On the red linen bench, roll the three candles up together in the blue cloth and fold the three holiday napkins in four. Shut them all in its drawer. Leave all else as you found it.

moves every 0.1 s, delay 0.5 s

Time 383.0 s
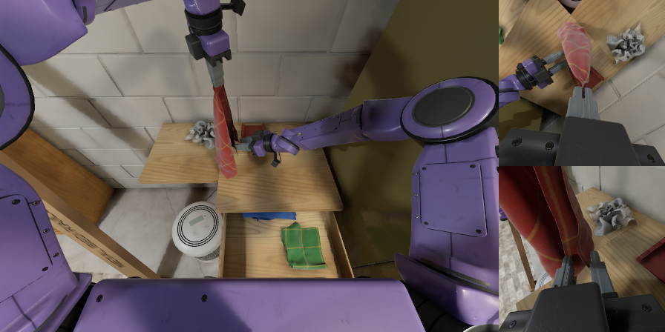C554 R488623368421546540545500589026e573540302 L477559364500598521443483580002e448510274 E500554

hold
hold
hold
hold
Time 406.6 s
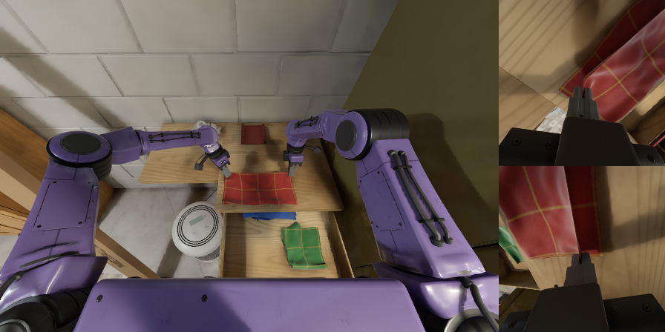C554 R547663355502595469500531595002e554558309 L474662355526595483561470427002e414570307 E500554

L499501500500500501500
hold
hold
hold
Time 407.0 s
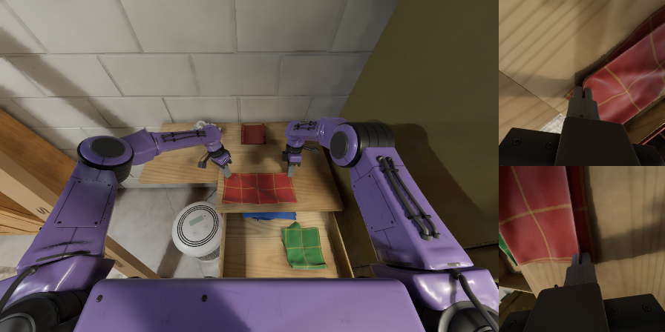C554 R546667357500594466500534594002e555563310 L473666356525594476566466433002e419574308 E500554

R500500501500500500507 L499500501500500500510
R500500502500500500512 L498500502500500500512
R500500503 L497500503
R500499504500500501503 L496499503500500500503
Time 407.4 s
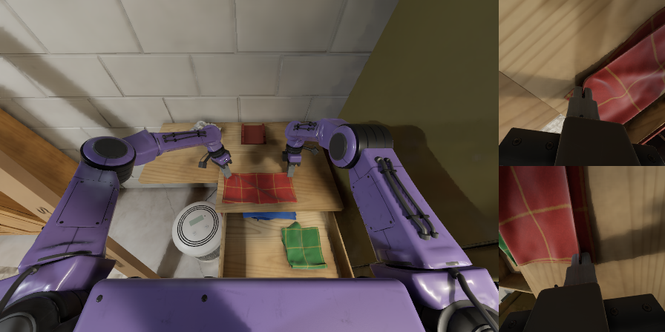C554 R547667357500594466500534594002e555564310 L473667356524594476567466434002e419574309 E500554

R500499505 L494499505
R500499507501500500503 L492499506500500500503
R500498509 L491498508
R501497510 L491497508
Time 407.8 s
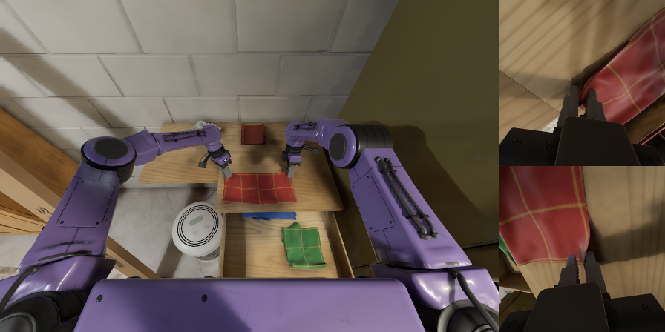C554 R547667358500594466500534594014e555564310 L473667357524594476567466434014e419575309 E500554

R500492509500500500500 L492492508
R500486508500500500504 L494487507500500500504e497497499
R500482505 L496482505e495495499
R500481504 L497481504
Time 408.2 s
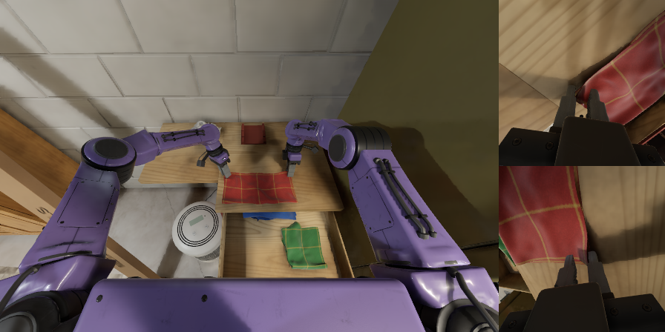C554 R547666360500594466500534594020e555566310 L471666359524594476567466434020e419575309 E500554

R499486502 L498486502
hold
hold
hold
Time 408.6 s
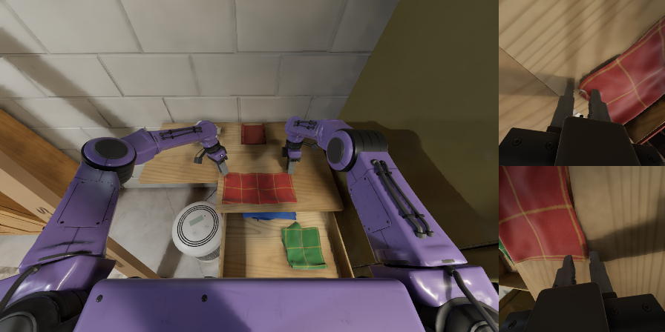C554 R547664362500594466500534594024e555567310 L468664361524594475566465434024e419575308 E500554

R498499500500497501503 L503499497501498501503
R495498499501493501505 L505498494502497502505
R491498499502490501500 L508497491502495502500
R489497498503487501503 L510497490503494502503
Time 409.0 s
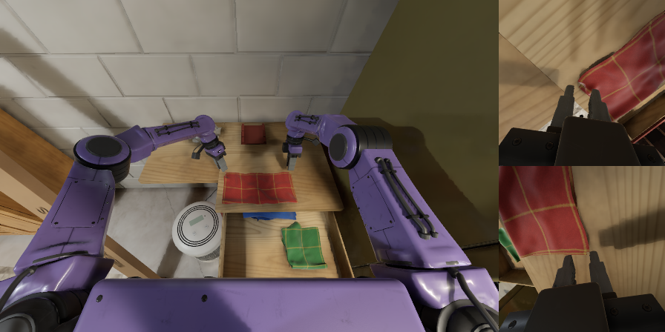C554 R547659363500594466500534594024e556565310 L468659362524594476567466434024e418573308 E500554

R488497499504485502500 L511497488503493502500
R487496499504483502500 L513496486503493503500
R486496499505482502500 L514496485503492503500
R484496498505481502505 L515496484503491504505
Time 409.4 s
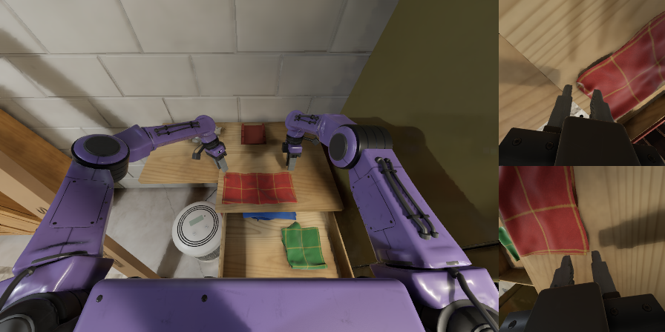C554 R545659363501594467495533594029e555564310 L469659361524594477568467435029e417571308 E500554

R483496498505480503500 L516496483504490504500
R483496498505479503503 L516496482504490504503
R483496498505479503500 L517496482504490504500
R482496498504478503500 L518496483504490503500
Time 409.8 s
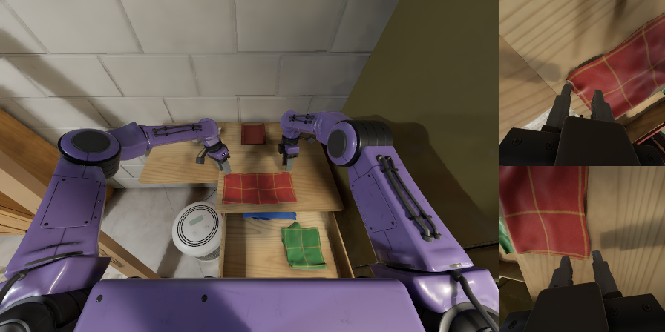C554 R542658363504595471481530593032e553561309 L472658357523596482574471439032e415567307 E500554

R482496498504478503500 L518497483503490503500e511483499
R482497498504479503505 L517497483503490504505e513483499
R483498498503480504500 L517498484503490504500
R483499497503480504500 L517499485502490504500
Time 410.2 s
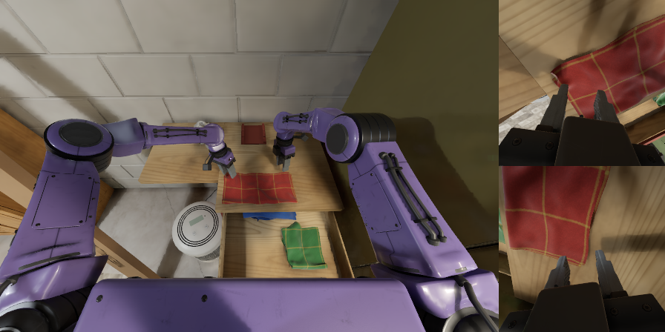C554 R536657362508597478456523587040e549554308 L478657351520597489582478447040e417558306 E500554

R484499497502480504500 L518500485502490504500
R483500496502480504504 L519500485502490504504
R482501495501479504500e495497498 L520501484502489504500
R481501495501478504500 L521501484501488504500
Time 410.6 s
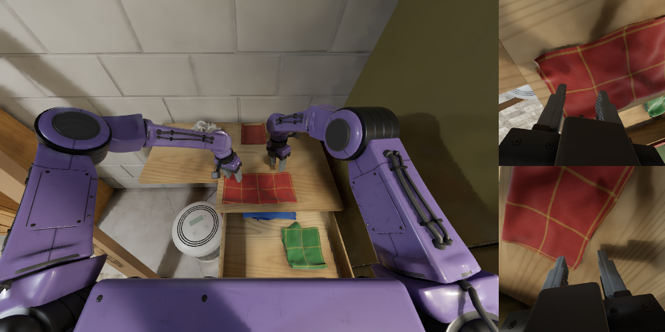C554 R530655362509598485434517574045e547551306 L484656346516599495589483457045e421552306 E500554

R480502494501477505500 L523502484501487504500
R480502493501477505504 L523503484501486504503
R481503493501477505500 L525503484501486504500
R481503493501478504500 L524504484501487504500
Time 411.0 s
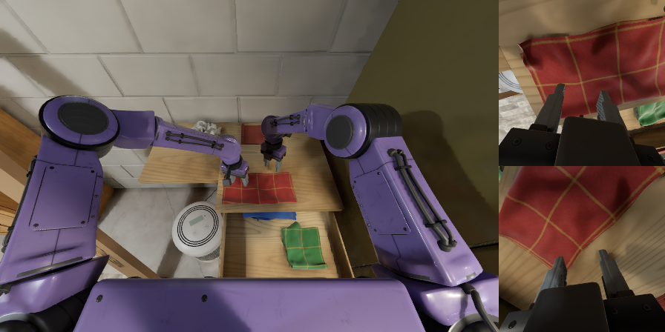C554 R525655361508599489420513559049e547549306 L489656341512599499593488466049e427548306 E500554

R482504493501479504500 L523504485501488504500e533496494
R483505494501481504503 L521505486501489503504e530498494
R485506495501483504500 L518506488501490503500e526501495
R487506496500486503500 L515507490501491502500
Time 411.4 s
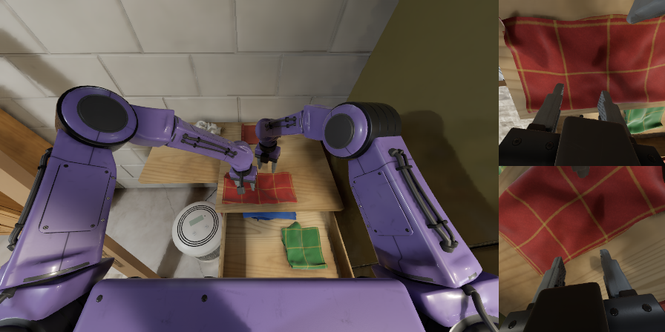C554 R517656359505600492406507533053e546549305 L498656335507600503598494482052e442543305 E500554

R491507496500489502500 L511507493501493502500
R494508497500492501500 L508508495
R497512498 L504512497
R498516500500498501503 L502516498500499500503
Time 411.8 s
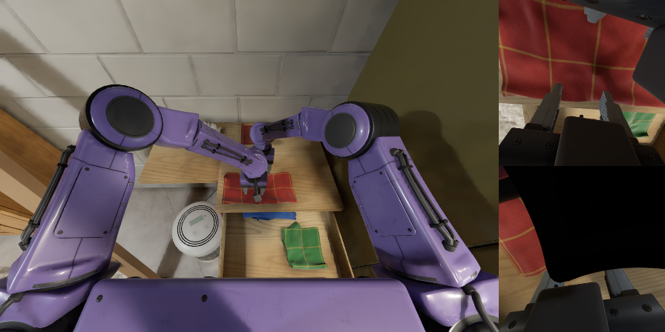C554 R512657357502600494401503511056e545549305 L504658331502600504600498495056e450542303 E500554

R499520500 L501519499e503515505
R500520500 L501519500e498519508
R500514500 L500514500
R500507500
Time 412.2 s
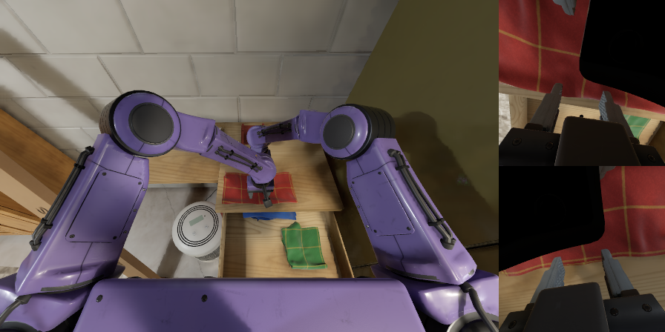C554 R508660355500600494400500497056e545551306 L508660328499600505600500504056e457543302 E500554

L499502500500500500497
L500500500500500500509
L500500500
hold
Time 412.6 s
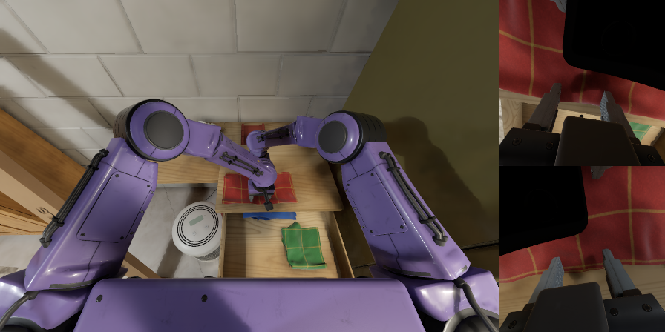C554 R508666355500600494400499495059e544556307 L509667327499600505600500505059e458549304 E500554

hold
hold
hold
hold
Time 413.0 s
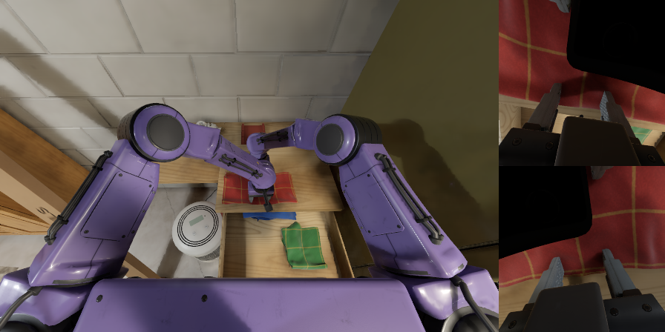C554 R508667355500600494400499495059e544557308 L509668328499600505600500505058e458550304 E500554

hold
R500500500500500500497 L500500500500500500497
R500502500500500500497 L500502500
R500503500
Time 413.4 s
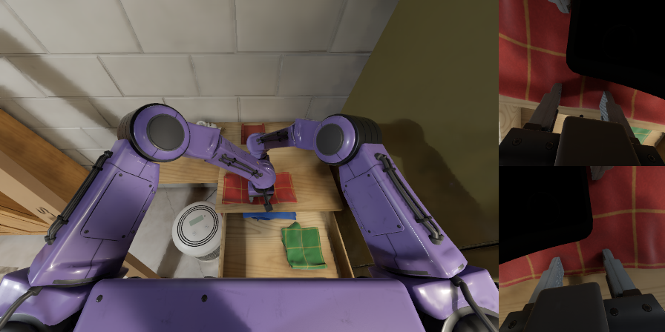C554 R508667355500600494400499495059e544557307 L509668328499600505600500505058e458550304 E500554

R500504500 L500503500
R500503500 L500503500
R500503500 L500503500
R500504499 L500503500
L500504500500500500503
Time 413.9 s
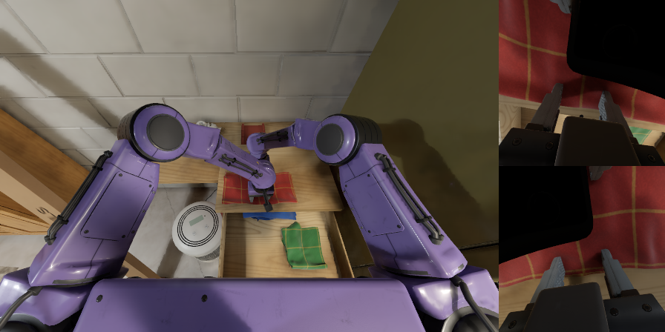C554 R508668355500600494400499495056e544557307 L509668328499600505600500505055e458550304 E500554

R500503500500500500494 L500503500500500500495
hold
hold
hold
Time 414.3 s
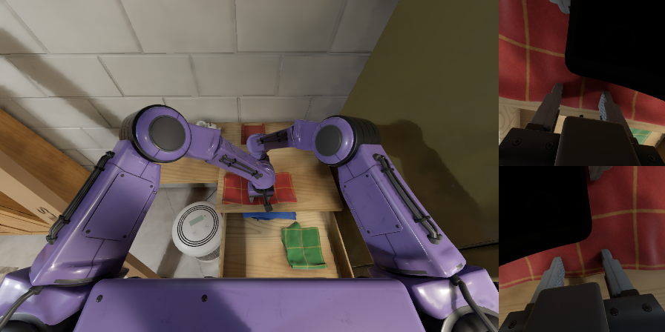C554 R508668356500600494400500495056e544558308 L509669328499600505600500505055e458550304 E500554

R501503500499500500493 L500503500500500500493
hold
L500502500
hold
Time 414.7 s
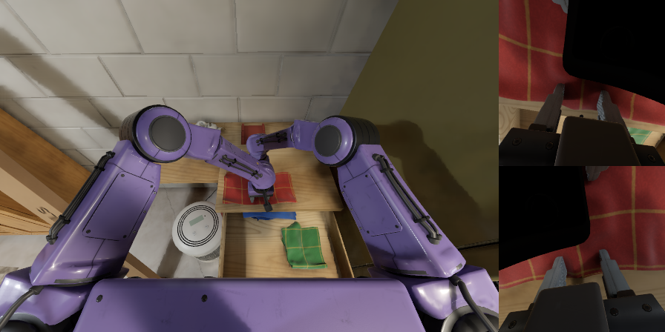C554 R508668356500600495400500495050e544558308 L509669328500600505600500505051e458550305 E500554

R500503500500500500494 L500503500500500501493
hold
hold
hold
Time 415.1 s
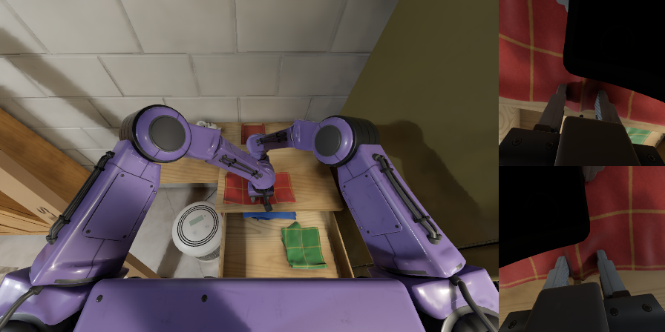C554 R508668356500600495400500495043e544558308 L509669328500600506600500505044e458550305 E500554

R500503500499500500493 L500503500500500500494
hold
hold
hold
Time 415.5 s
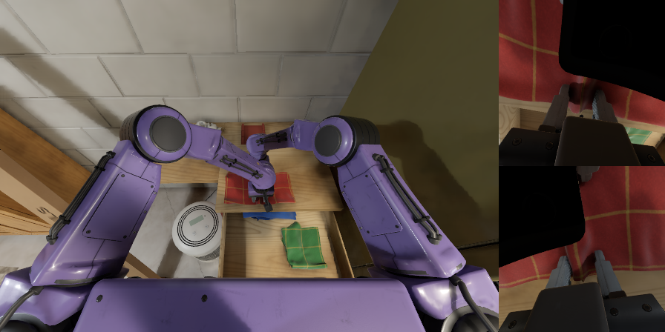C554 R508668356500600495400500495038e544558308 L509669328499600506600501505037e459550304 E500554

R501504500500500500494 L500502500500500500494
hold
R501503499 L500503500
hold
R501503500499500500493 L500503500500500500493
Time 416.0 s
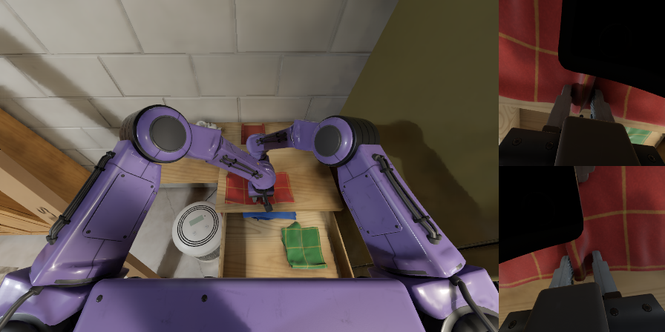C554 R508668356500600495400500495031e544558308 L509669328500600506600500505031e459550304 E500554

hold
hold
R500504500
R500503500499500500493 L500503500499500501493
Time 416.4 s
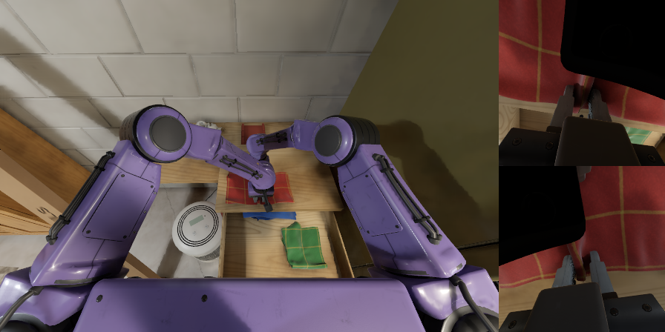C554 R508668356500600495400500496025e544557308 L509669328500600506600500505025e459550304 E500554

hold
hold
L500503500500501500500
R501504500500500500495 L500503500500501500495
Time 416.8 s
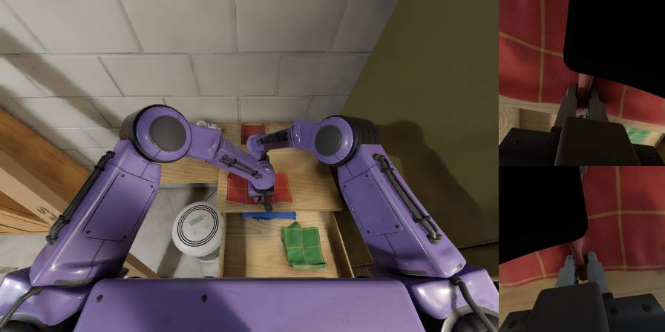C554 R508668356500600495400500496018e544558308 L509669328500600506600500505019e459550304 E500554

hold
R501503500 L499502500500500500500
L499503501
R501503500499499500494 L499503501500500500494
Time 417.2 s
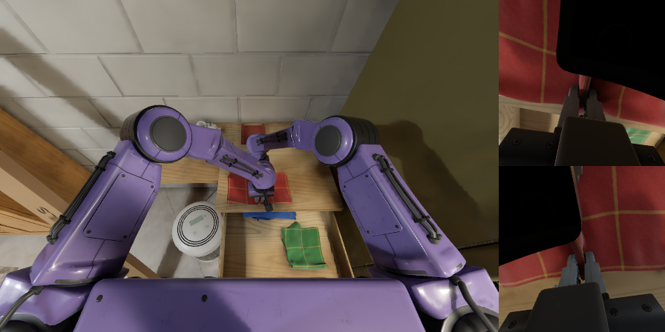C554 R508668356500600495400500496013e544558308 L509669328499600505600501505013e459550304 E500554

hold
L500503500
hold
hold
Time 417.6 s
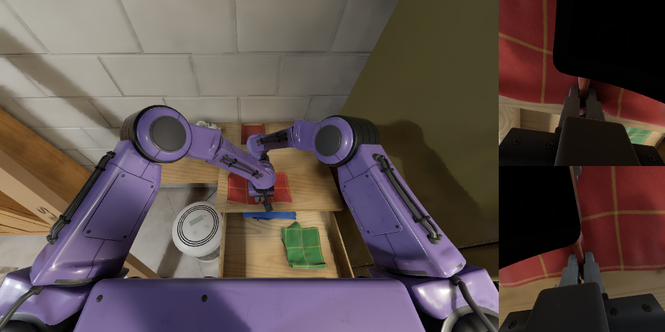C554 R508668356500600495400500496011e544557308 L509669328499600505600500504012e459550304 E500554

hold
R500499500 L500497500
R500493500 L500492500
R500485500 L500484500500499500500
R500478500500500499500 L500478500
R500474499 L500473499
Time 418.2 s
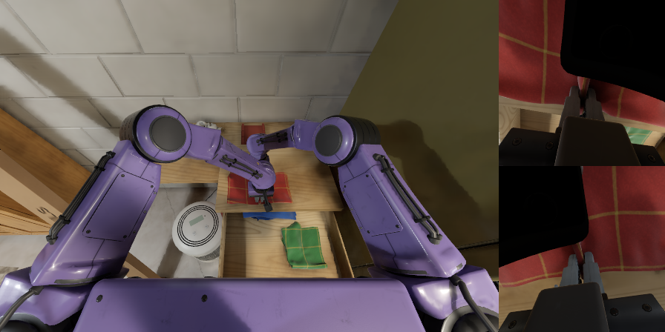C554 R508668356500600495400499495010e544558308 L509669328500600505600500504011e459550304 E500554

R500471499 L500471499
R501468500500501500500 L499467500e487481495
R501463500 L499463500
R501457500500502500500 L499457500500502500500
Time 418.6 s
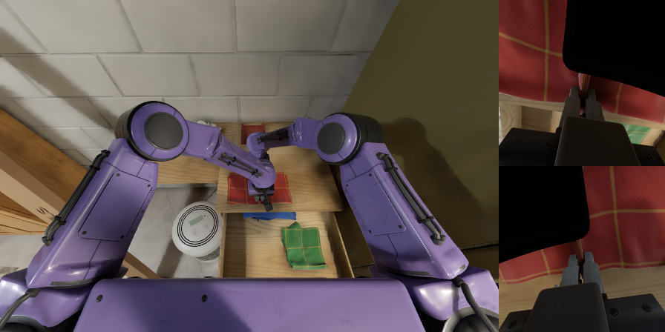C554 R508666355500600494400500495010e544556307 L509665327500600505600500505011e458548303 E500554

R501452499499502500500 L499452499500503500500
R502451499499503500500 L499451499500504500500e481476490
R502453499499504500500 L499453499499504501500e481480491
R502461500500505500500 L499462499499504501500
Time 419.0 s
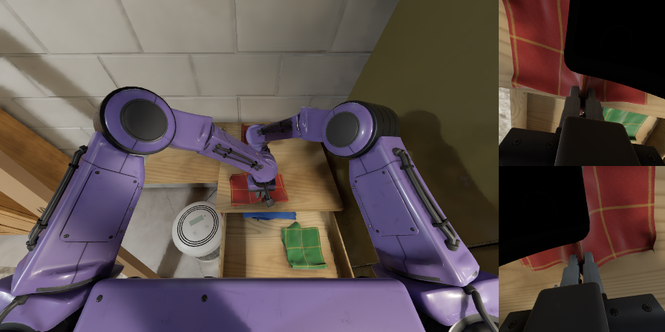C554 R508656355500600495400500496009e546549305 L509655328500600506600500505011e455542302 E500554

R503470500500505500500 L498471500499505501500
R503482499500506500500 L497482499500506500500
R503489497500508500500 L496489498500508500500
R504494495499510500500 L493494497500511500500
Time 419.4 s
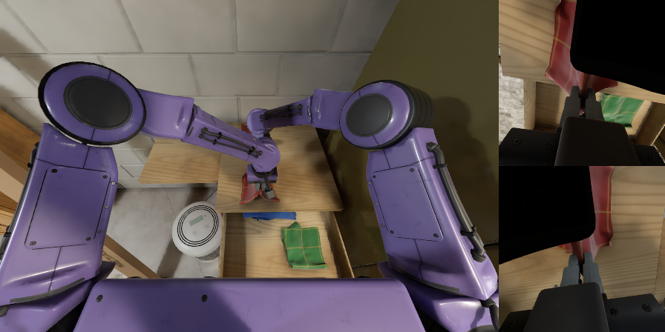C554 R508638355500600495400500499009e549537301 L509637328500600506600500501011e448531298 E500554

R504496493500513500500 L491496497500513500500
R505497491500515499500 L489497496500515500500
R505497489500517499500 L489497495500517500500
R506497487500519500500 L487498493500519500500e479503502
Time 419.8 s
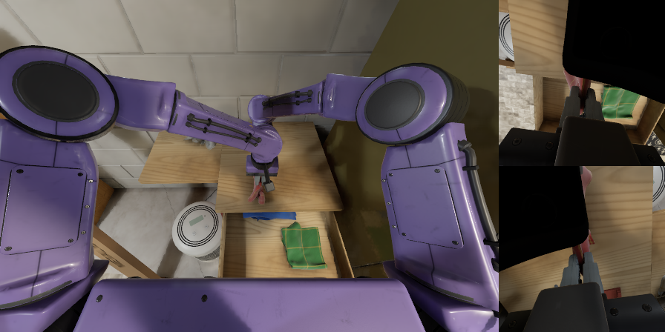C554 R509630355500600495400500505009e550533298 L508630327500600505600500496011e444529296 E500554

R506498485500521500500 L486498493500520500500e477504503
R506498485500522500500 L485498492500521500500e476505502
R505498484499522500500 L485498492500522501500
R504499483499521500500 L485499492500522501500
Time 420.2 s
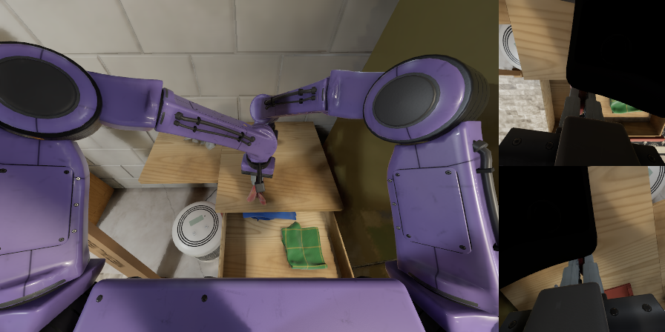C554 R511629352499600495402500520009e550530296 L505628326501600505598500480011e440528296 E500554

R503499482500521500500 L486499492499521500500
R502499483500521500500 L487499492499521500500
R500499483500520500500 L487499492500520500500
R499500482499520500500e489489486 L488500492500519501500e481507500
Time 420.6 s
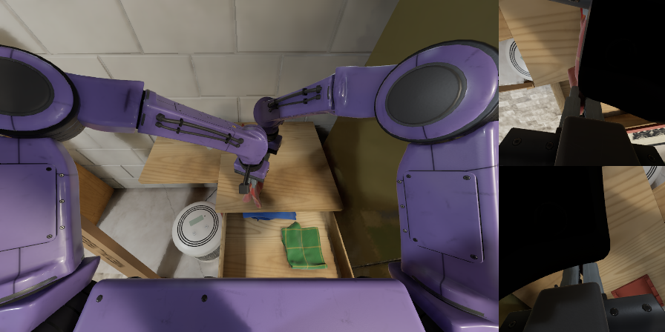C554 R513628347498600495411500546009e550524292 L499627323502600505589500455011e431529296 E500554

R499500481500519499500e488489485 L488501492500519500500
R498501479500520499500e488489483 L489501492500519500500
R498501477500520500500e490489483 L488501491500520500500
R498502474500520500500e494490484 L489501490500521500500
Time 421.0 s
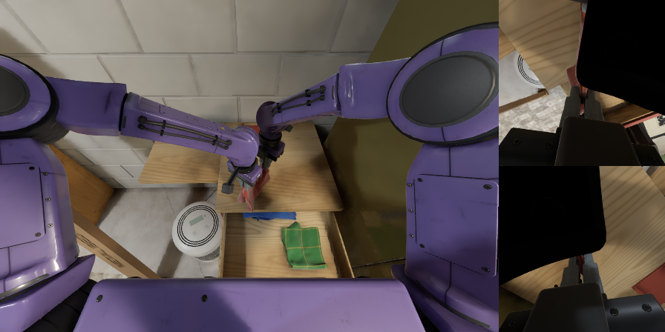C554 R513627342497600496423500564009e549520288 L495627321503600504577500436010e425530296 E500554

R498502472500520500500e498490485 L489502489500521501500
R497503471500520500500e498490485 L489503489500521501500
R497503471499520500500e498491486 L489503490500520500500
R497503472499520500500e499492488 L490504491500519500500
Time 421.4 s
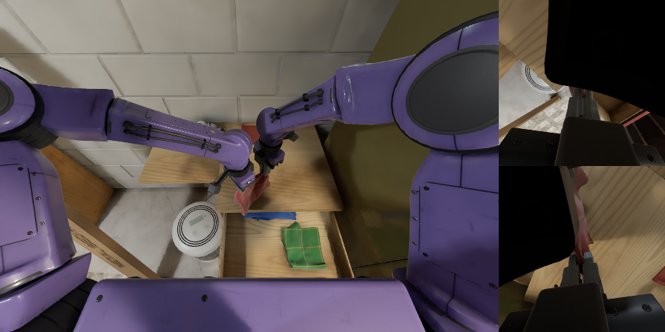C554 R513628335496600497440500580009e545517283 L491627318504600503561500420003e419532296 E500554

R496504473499518500500e501493489 L490504491500518500500
R496505475500517500500e502495492 L491505492500516500500
R497505478500515500500e502496493 L492505492500515500500
R498506481500513500500e501497496 L493506493500513500500
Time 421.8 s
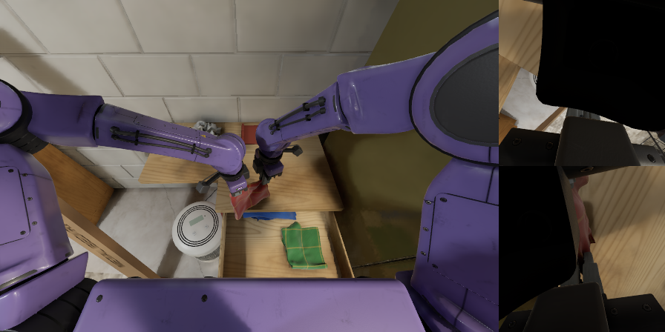C554 R512628326496600498461500592009e544513278 L487628315504600502539500408003e413535296 E500554

R498507484500510500500e499499498 L494507494500511501500
R498512487500508501500 L495513496500508501500
R498519490500507501500 L496520497500506500500
R498529491499505502500 L497529497499505500500
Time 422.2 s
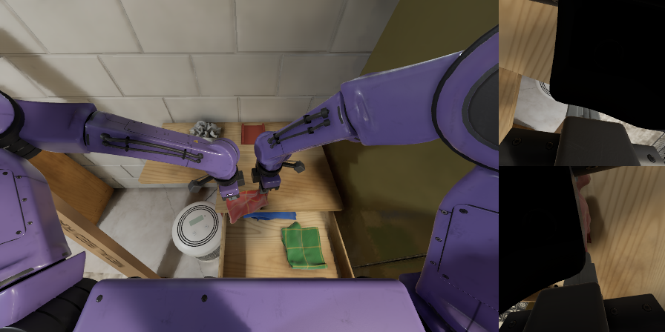C554 R511630317495600499482500598003e543511274 L484630312505600501519500402003e408538295 E500554

R498535493499504502500 L497534498500505500500
R498534495500503502500 L498534498500504500500
R498529496500503502500 L498529499e503517509
R499518497 L499519499
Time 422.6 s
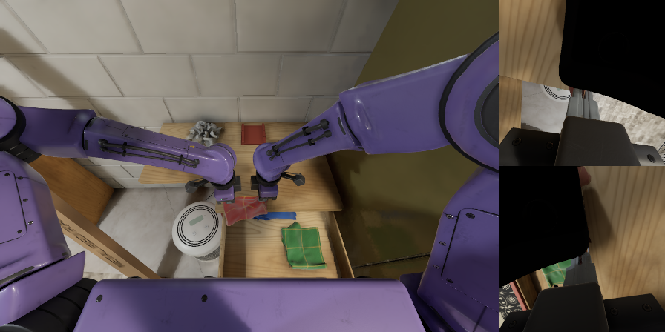C554 R510633312495600500494500600003e543510273 L482633310505600501507500400003e406540296 E500554

R500509498 L500509499500501500500
hold
hold
hold
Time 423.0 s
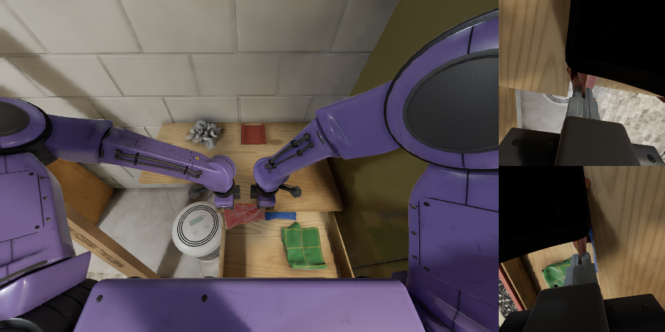C554 R509644310493600499499501600003e540515278 L481644309505600500502500400003e407545298 E500554

R500500500
hold
hold
hold
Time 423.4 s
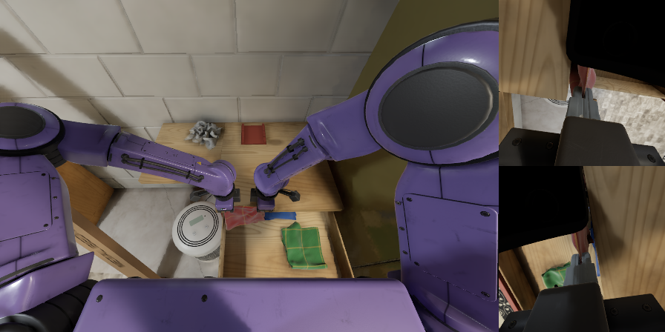C554 R509648309492600499500501600003e538518281 L481647309505600500500500400003e408548300 E500554

hold
hold
hold
hold
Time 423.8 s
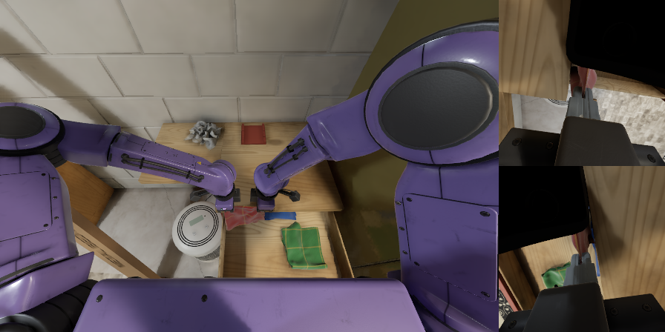C554 R509648309492600499500501600003e538518281 L481647309505600500500500400003e408548300 E500554

hold
hold
hold
hold
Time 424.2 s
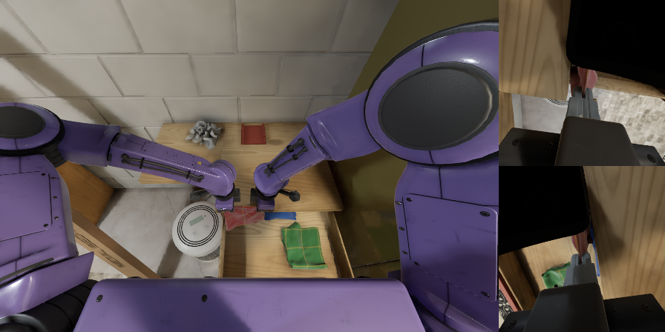C554 R509648309492600499500501600003e538518281 L481647309505600500500500400003e408548300 E500554

hold
hold
hold
Re508501504
